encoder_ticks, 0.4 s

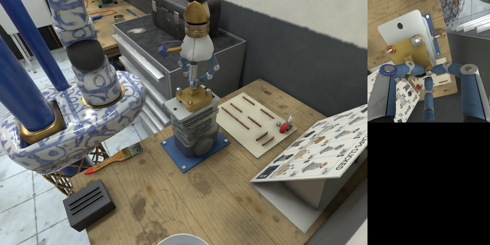R joints 96 9 49 116 -7 59 -84, 292 -279 260, 0 1 -100, 76 65 0, 21, tips 0 -18 132, 16 9 132, -16 9 132. Torso joints 577. Base. Camera -11 -678 622, 36 58 -73, 82 -57 -4
3136,2145,2605,3364,1967,2724,1091,21,0,-18,132,16,9,132,-16,9,132,577,0,0,2048

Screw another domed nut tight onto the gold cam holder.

3118,2142,2584,3365,1973,2722,1205,8,0,-11,132,10,6,132,-10,6,133,577,0,0,2048
